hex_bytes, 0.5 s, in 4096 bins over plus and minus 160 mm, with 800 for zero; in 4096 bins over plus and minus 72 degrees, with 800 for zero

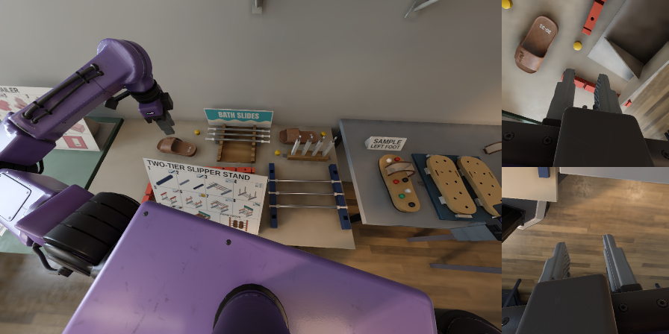R 512 416 42, 0 100 0, 98 0 22, 42. L -267 427 364, 0 100 0, 22 0 -98, 26. Base. Head 17 63. Camera 749, 0 89 45, 100 0 0

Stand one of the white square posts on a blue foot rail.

7ED8088038008008008E280F8007F7800800800B9B80080081A800800
